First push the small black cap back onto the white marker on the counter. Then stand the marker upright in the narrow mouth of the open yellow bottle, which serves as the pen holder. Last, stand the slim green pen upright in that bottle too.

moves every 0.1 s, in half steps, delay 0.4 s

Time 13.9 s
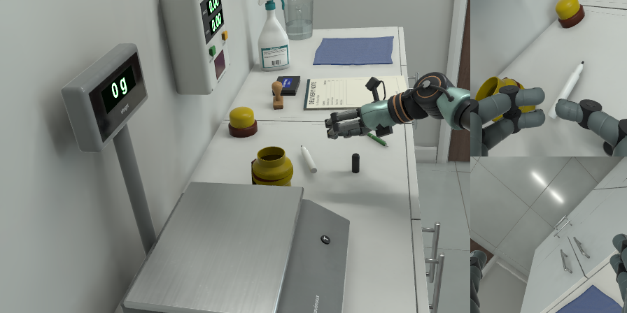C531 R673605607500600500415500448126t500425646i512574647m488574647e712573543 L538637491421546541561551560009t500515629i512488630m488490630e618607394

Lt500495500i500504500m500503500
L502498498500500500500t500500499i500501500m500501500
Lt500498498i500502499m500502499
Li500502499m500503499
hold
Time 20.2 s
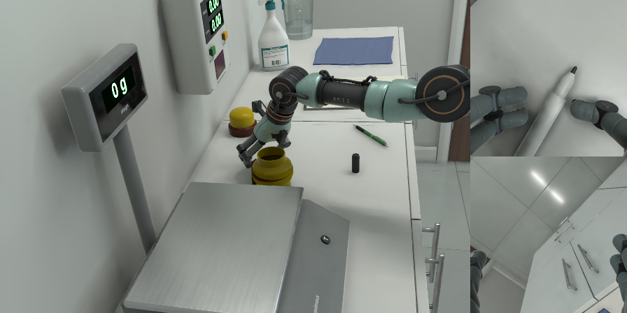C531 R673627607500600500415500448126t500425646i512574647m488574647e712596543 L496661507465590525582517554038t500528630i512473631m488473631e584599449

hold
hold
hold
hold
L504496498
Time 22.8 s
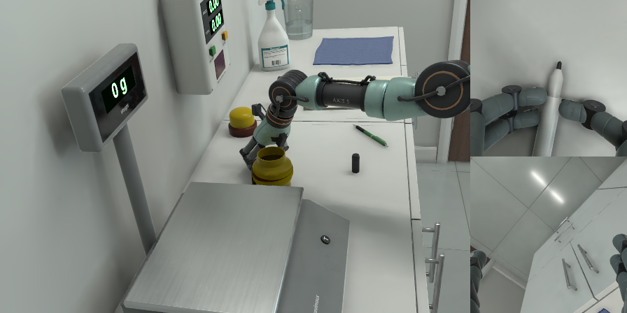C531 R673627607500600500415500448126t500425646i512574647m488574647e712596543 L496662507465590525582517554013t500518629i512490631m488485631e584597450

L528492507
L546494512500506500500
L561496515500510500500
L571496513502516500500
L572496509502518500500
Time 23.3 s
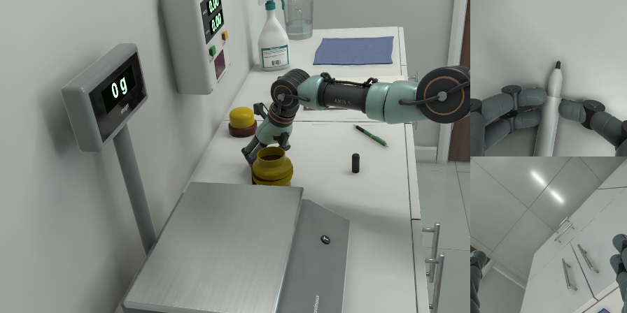C531 R673627607500600500415500448126t500425646i512574647m488574647e712596543 L498662507465590524582517554012t500518629i512490631m488486631e585600449

L570498501500520500500
L570498495500520500500t500497499
L564498491500518500500i500503498
L557498488500514498500
L542500490t500498499m500501499
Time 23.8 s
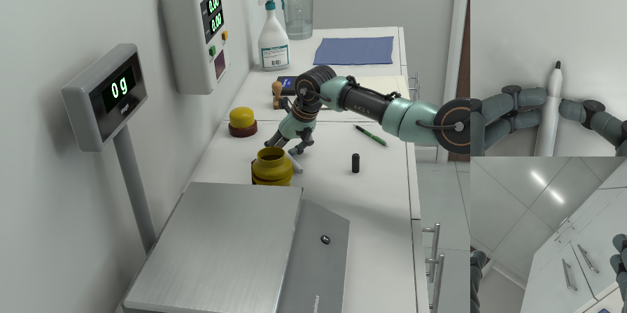C531 R673627607500600500415500448126t500425646i512574647m488574647e712596543 L513662511467590528587518545012t500518629i512490631m488486631e591613440

L530502493500502500500
L516500497500502500500
L506498498i500503499
hold
hold
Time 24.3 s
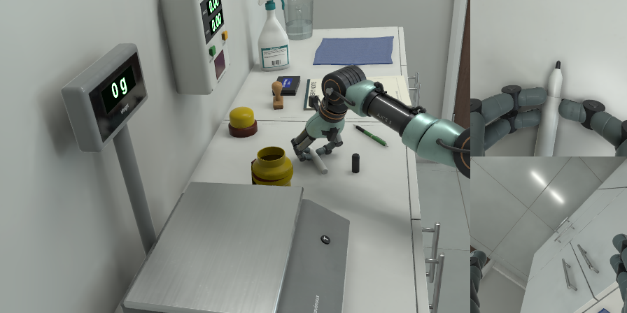C531 R673627607500600500415500448126t500425646i512574647m488574647e712596543 L529662509472590532593517533012t500518629i512490631m488486631e596620429

hold
hold
Lt500499500i500501499m500501500
Lt500500499i500501500m500501500
Lt500502500i500498500m500498500
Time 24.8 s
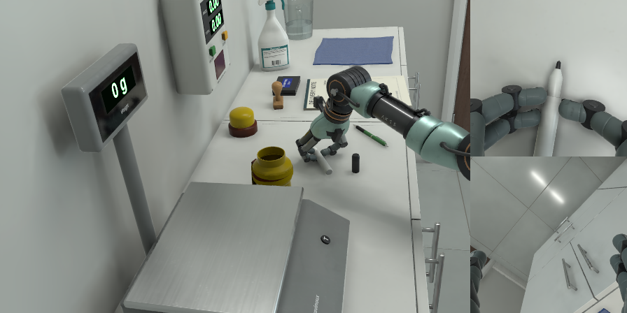C531 R673627607500600500415500448126t500425646i512574647m488574647e712596543 L531662509472590533593517532012t500518629i512490631m488486630e597621428

Lt500503500i500497500m500497500
Lt500504500i500495500m500495500
Lt500508500i500488500m500492500
Lt500508501m500494500
Lt500507501
Lt500505501
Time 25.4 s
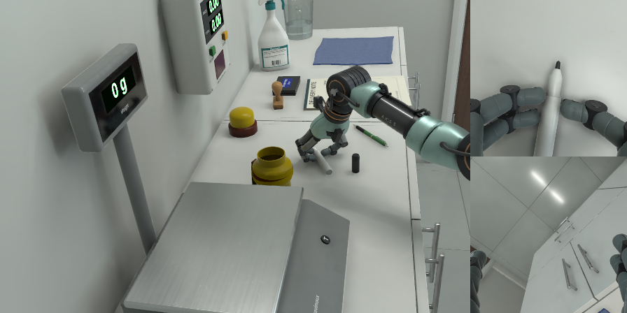C531 R673627607500600500415500448126t500425646i512574647m488574647e712596543 L531662509472590533593517532017t500520629i512488631m488484631e597621428

hold
L504496498496500500500
L504490494486500495500t500501501
L502488492478500493500
L502488494474500491500t500497500
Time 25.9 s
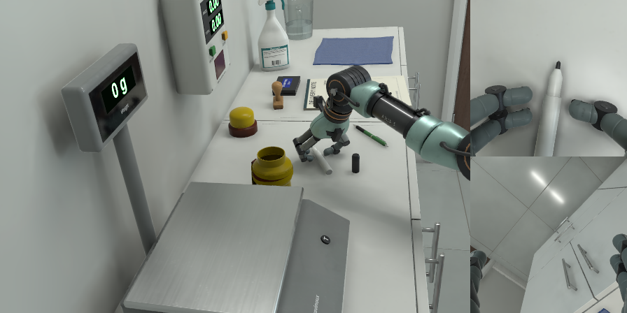C531 R673627607500600500415500448126t500425646i512574647m488574647e712596543 L531662509472590533593517532033t500528629i512477631m488477631e597621428

L506492492472502491500t500495500
L506492490468502489500
L504496490466502489500
L504496490466500489500
L506498490468500489500
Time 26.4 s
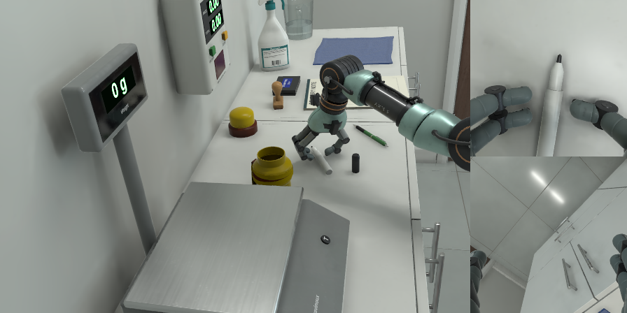C531 R673627607500600500415500448126t500425646i512574647m488574647e712596543 L531661507478596517594517529033t500528630i512477631m488477631e596618436

L506498490470502491500
L504498490472502491500
L504496490476500493500
L504496494482500495500
hold
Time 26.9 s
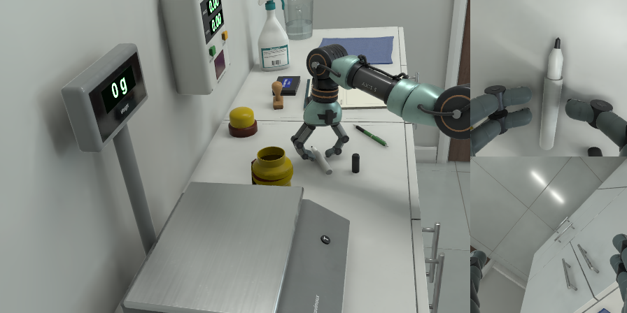C531 R673627607500600500415500448126t500425646i512574647m488574647e712596543 L532661504489599488596514523030t500524630i512477631m488477631e595610452

hold
L504498496
hold
hold
L502498498
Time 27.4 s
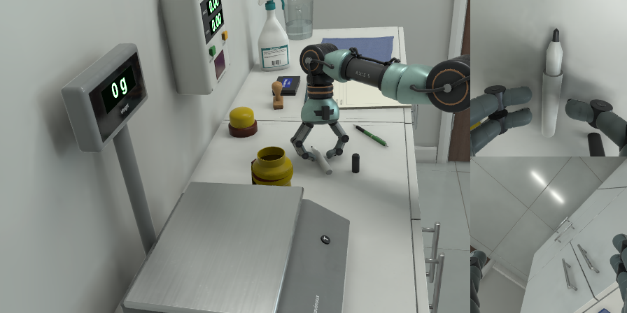C531 R673627608500600500415500448126t500425646i512574647m488574647e712596543 L532660502493596472597513521030t500524630i512477631m488477631e594601462

L502502498500500498500
L502506498
L502506498
L502506498
L504506498
L504496498
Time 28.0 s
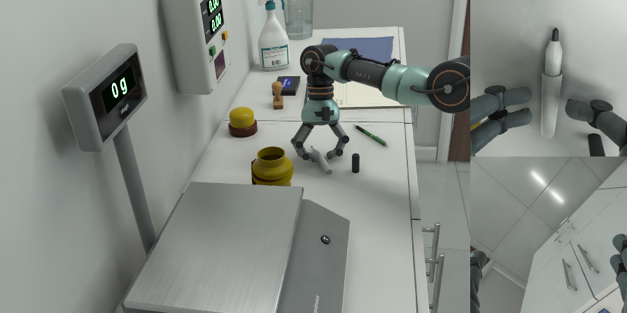C531 R673627607500600500415500448126t500425646i512574647m488574647e713596543 L533661502494596473597512521030t500524630i512477631m488477631e594601462

hold
hold
hold
hold
hold
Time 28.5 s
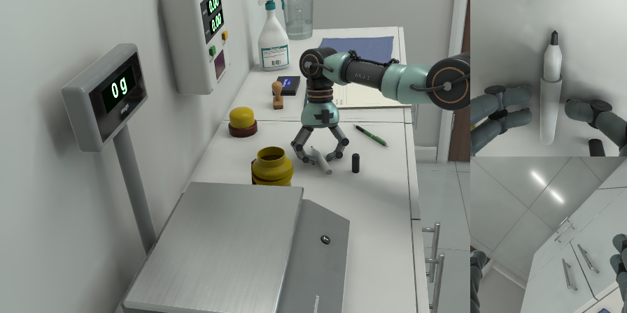C531 R673627607500600500415500448126t500425646i512574647m488574647e712596543 L533663502494596473597512521029t500524630i512477631m488477631e593601463

Li500502500m500501500
Lt500496500i500506500m500505500
hold
Lt500496500i500506500m500505500
Lt500497500i500506500m500505500
Lt500497500i500506500m500505500
Lt500497499i500506499m500505499
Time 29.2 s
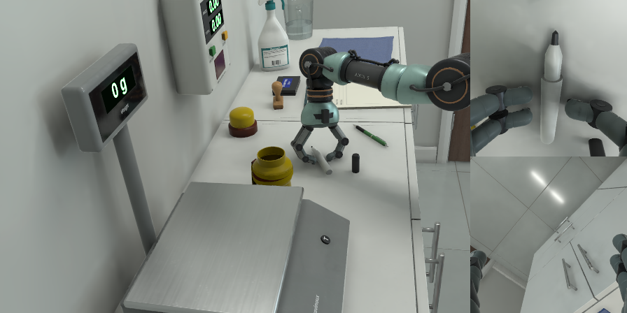C531 R673627607500600500415500448126t500425646i512574647m488574647e712596543 L532662502494596473597512521028t500523630i512479631m488478631e594601463

Lt500496499i500506499m500505499
Lt500501499i500501499m500505500
L504498496t500500499i500501499m500500501
L504500496t500497498i500502498m500501499
hold
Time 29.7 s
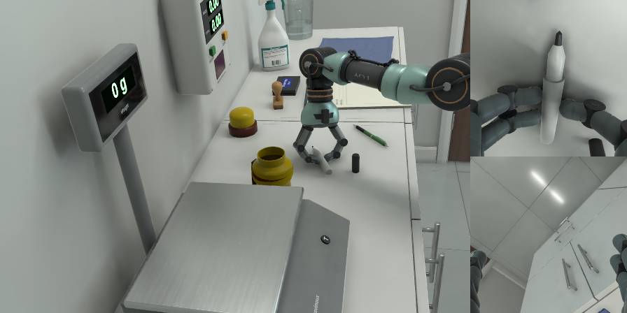C531 R673627607500600500415500448126t500425646i512574647m488574647e712596543 L532662502494596473597512521014t500518630i512487631m488486631e594601463

Lt500496499i500503499m500501499
Lm500502499
hold
hold
hold
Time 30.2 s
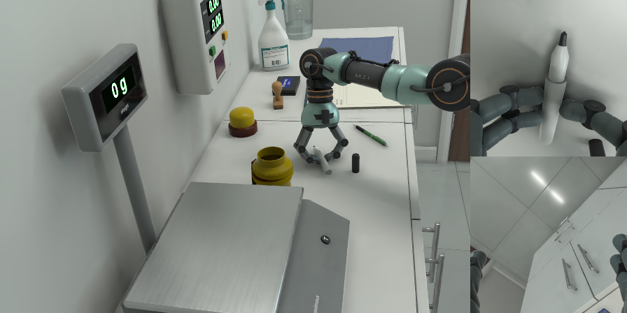C531 R673627607500600500415500448126t500425646i512574647m488574647e712596543 L533663502494596473597512521012t500518629i512488630m488488630e594601463

hold
L502492498
L502486498
L502476496
L502470496500498502500
L504474498502492510500
L506482498503488518500
L506484496507484526500
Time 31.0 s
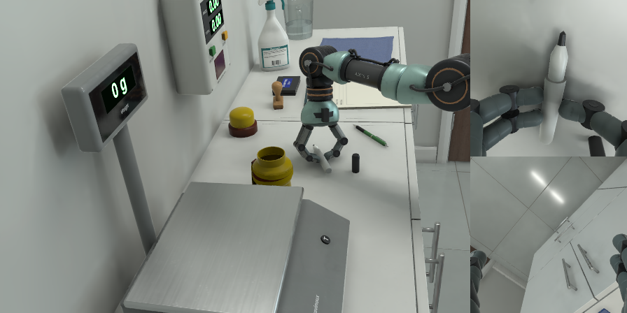C531 R673627607500600500415500448126t500425646i512574647m488574647e712596543 L532661502494596473597512521012t500517629i512488631m488488630e593601463

L506482498509480532500
L506482498512476539500
L506482498516474543500
L506480496520476545500
L506480496524478545500
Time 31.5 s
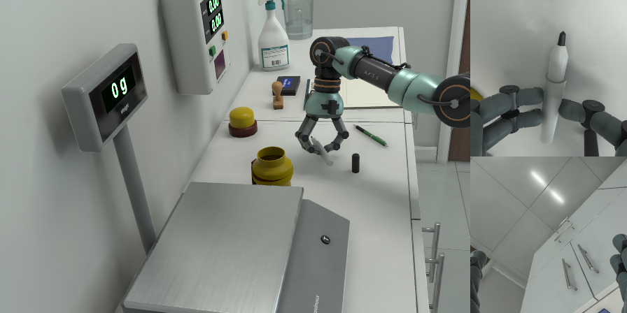C531 R673627607500600500415500448126t500425646i512574647m488574647e712596543 L533656502482595475591526531012t500517629i512488631m488488630e596608458

L506482496528480545500
L504484496530484545500
L506484496534488544500
L506482494538492540500
L506482494542496536500
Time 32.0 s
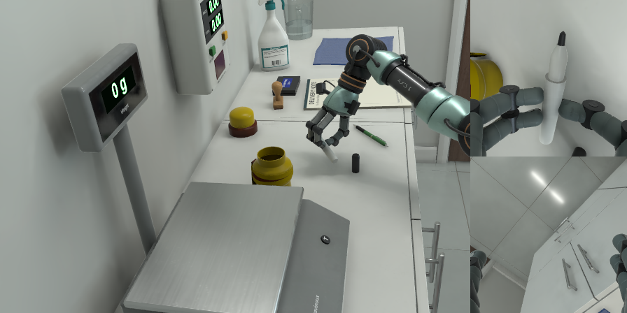C531 R673627607500600500415500448126t500425646i512574647m488574647e712596543 L533651502449585485566550557012t500517629i512488631m488488630e606621449

L504484492545500534500
L504484490547506530500
L508484490551512526500
L513488489549516518500
L515498487548518512500
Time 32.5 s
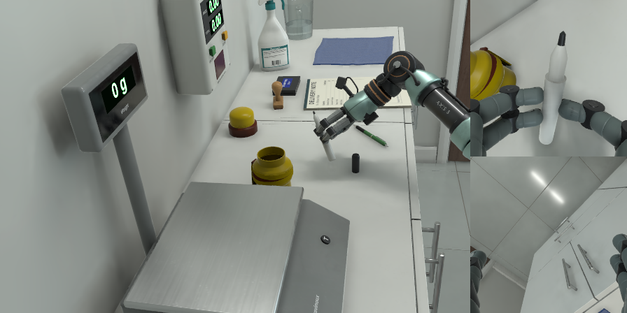C531 R673627607500600500415500448126t500425646i512574647m488574647e712596543 L534646502422562506542545579012t500517629i512488631m488488630e617632434

L513506489544520508500
L508512490538520504500
L504514494532518499500
L502514496524516499500
L502508498514510499500
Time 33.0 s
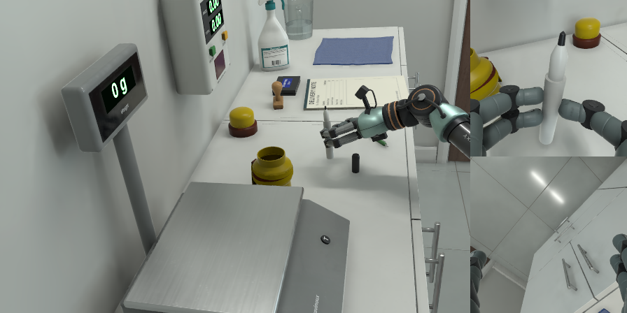C531 R673627607500600500415500448126t500425646i512574647m488574647e712596543 L536643500416537539547513587012t500517629i512488631m488488630e620634408

hold
hold
L504502498500500502500
L504508496
L504510496500500502500
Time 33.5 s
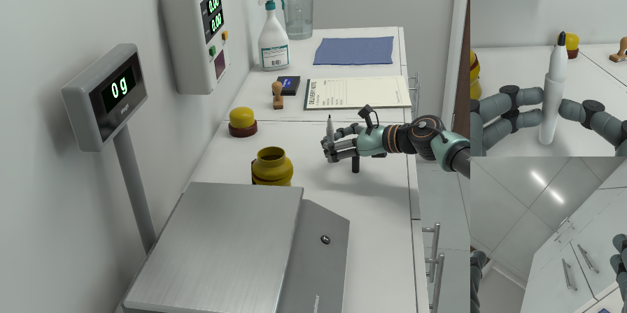C531 R673627607500600500415500448126t500425646i512574647m488574647e712596543 L537647499422526557558494581012t500517629i512488631m488488630e617628394

L504510498
hold
L502500498
hold
hold
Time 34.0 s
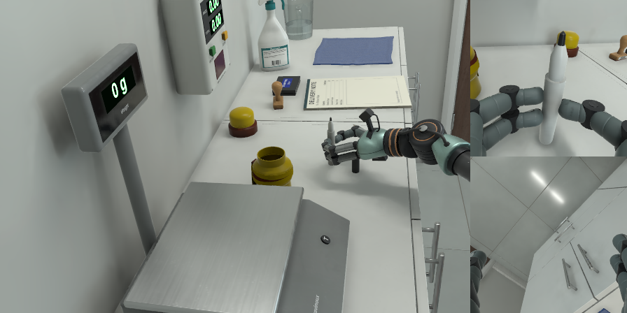C531 R673627607500600500415500448126t500425646i512574647m488574647e712596543 L537649499422525557558495581012t500517629i512488631m488488630e618629394

Lt500499500i500502499m500501499
Lt500499500i500501500m500501500
Lt500502500i500498500m500498500
Lt500503500i500497500m500497500
Lt500504500i500496500m500495500
Lt500507500i500490500m500491500
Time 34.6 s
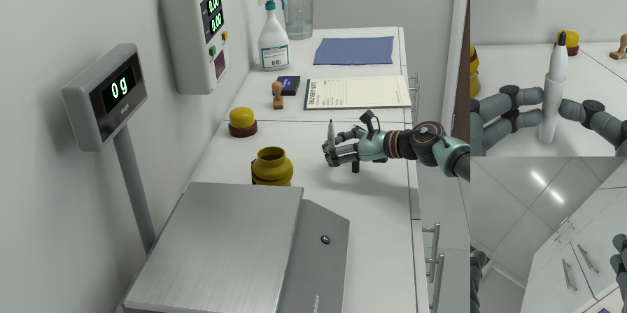C531 R673627607500600500415500448126t500425646i512574647m488574647e712596543 L537649499422526557558495581012t500518630i512488631m488488630e619629394

Li500489499m500490500
hold
hold
hold
hold
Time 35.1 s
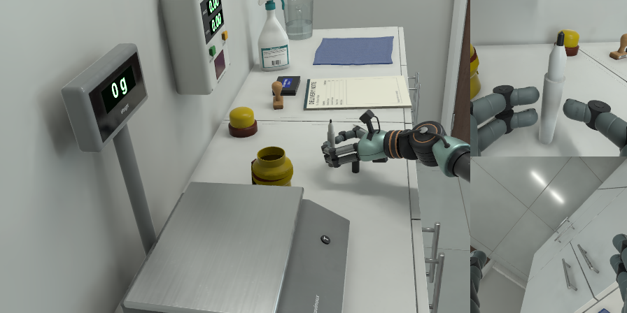C531 R673627607500600500415500448126t500425646i512574647m488574647e712596543 L538649499422526557558495581025t500523630i512481631m488481630e619629394

hold
L508494494498500500500
L523486485494500496500
L533468477490498492500
L535444476487498487500
L539454476483498483500
L541492476483498483500
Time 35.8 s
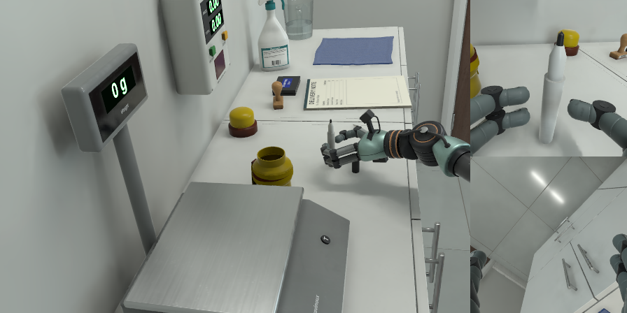C531 R673627607500600500415500448126t500425646i512574647m488574647e712596543 L538649499422526557558496581034t500526630i512475630m488475630e619629394

L535520480487498487500
L519530489490500492500
L506526496494500494500
hold
L502502498
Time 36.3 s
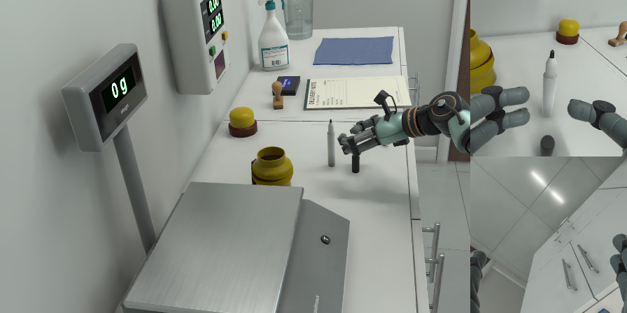C531 R673627607500600500415500448126t500425646i512574647m488574647e712596543 L548642492425543551556499583034t500526630i512475630m488475630e613623386

L502498498
hold
L502506500
L500526500502498500500
L500536500
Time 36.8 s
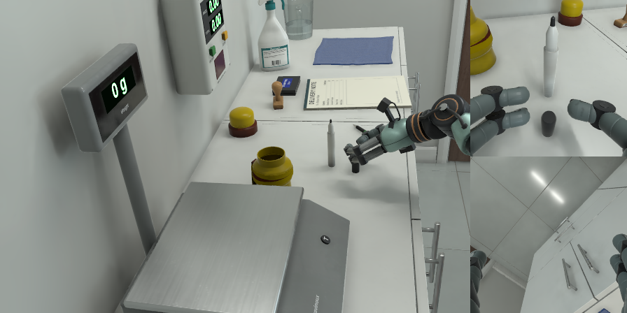C531 R673627607500600500415500448126t500425646i512574647m488574647e712596543 L550647491427548549556501583034t500526630i512475630m488475630e616624386

L502538500
L502532498
L502524498
L502516498
hold
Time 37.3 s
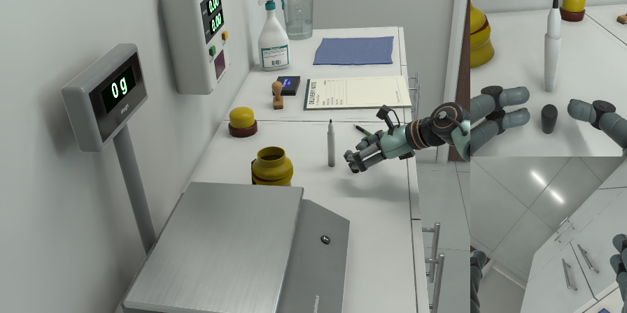C531 R673627607500600500415500448126t500425646i512574647m488574647e712596543 L550652491427548549555500583034t500526630i512475630m488475630e620627388

hold
hold
Lt500493500i500505500m500505500
hold
Lm500505500
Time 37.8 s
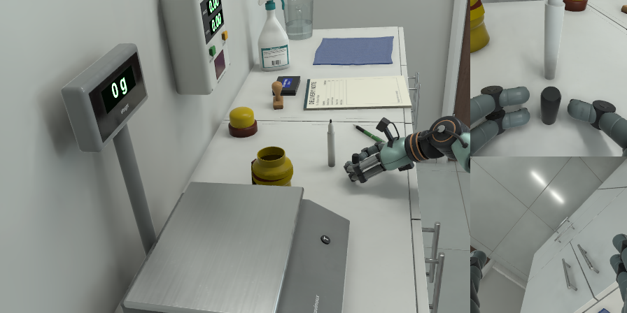C531 R673627607500600500415500448126t500425646i512574647m488574647e712596543 L550659491427548549555500583034t500526630i512475630m488475630e623629389

Li500505500m500505500
Lt500499500i500505500m500505500
Lt500498499m500505500
Lt500497499i500505500m500505500
Lt500497500i500505500m500505500
Lt500497500m500505500
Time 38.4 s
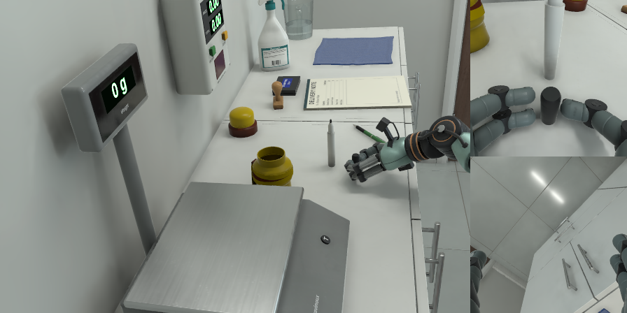C531 R673627607500600500415500448126t500425646i512574647m488574647e712596543 L550658491427548549555500583021t500519630i512481630m488481630e623629389

Lt500501500i500505500m500505500
Lt500500499i500500499m500501499
Lt500497498i500501499m500501498
Lt500495498
Li500503499m500502499
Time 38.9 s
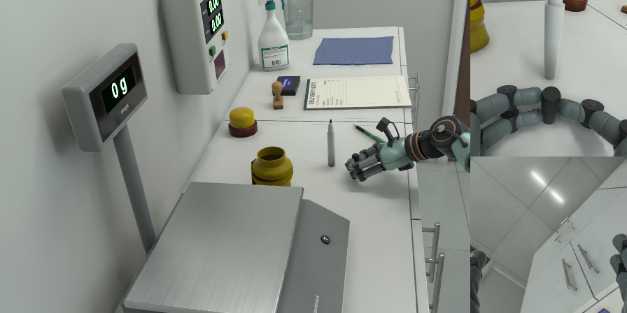C531 R673627607500600500415500448126t500425646i512574647m488574647e712596543 L550658491427548549555500583012t500517630i512487631m488488631e623629389

Lm500503499
hold
Lt500497499
hold
hold
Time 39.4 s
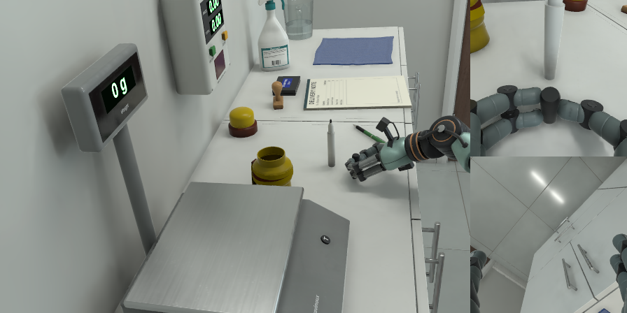C531 R673627607500600500415500448126t500425646i512574647m488574647e712596543 L550658491427548549555500583011t500516629i512487630m488488630e623629389

hold
hold
L500498498
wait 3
L502472500
L500444500498500500500
L500424500
L502412498498500500500
L500406500498500500500
L496404502498500500500
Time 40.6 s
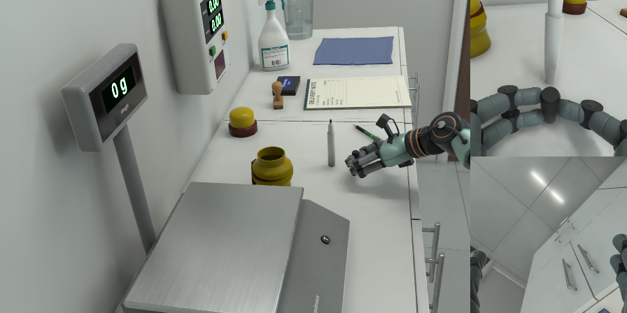C531 R673627607500600500415500448126t500425646i512574647m488574647e712596543 L550655491427548549555500583011t500516629i512487631m488488630e622628389

L486416509498500500500
L475424517498500500500i500504498
L463452524498498500500
L457480528
L463500524498500500500
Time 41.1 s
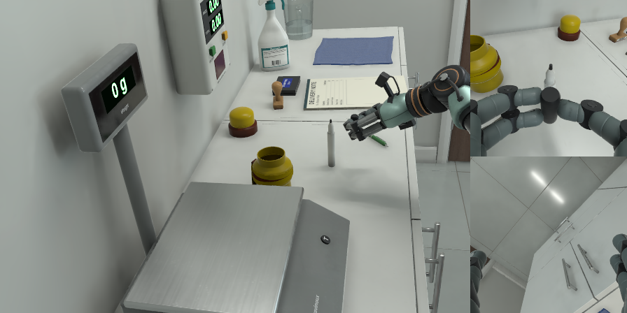C531 R673627607500600500415500448126t500425646i512574647m488574647e712596543 L549631492427549548556502583011t500516629i512487631m488488630e605617386

L475506517
L488504507
hold
L502498498
hold
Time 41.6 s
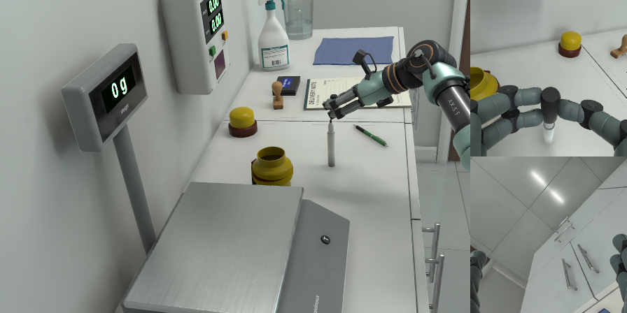C531 R673627608500600500415500448126t500425646i512574647m488574647e712596543 L538624498427551546555503583011t500516629i512487630m488488630e597617396

L502500498
L504508498
L504518498500500498500
L504522498
L504524498
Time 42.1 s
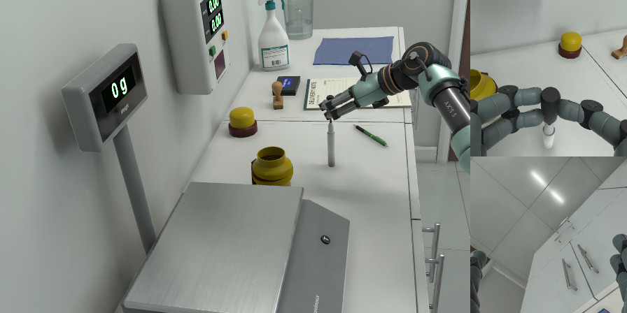C531 R673627607500600500415500448126t500425646i512574647m488574647e712596543 L537625499427551546555503583011t500516629i512487630m488488630e598618398

L504524498
L502522500
L502522498
L502520498
L502512498
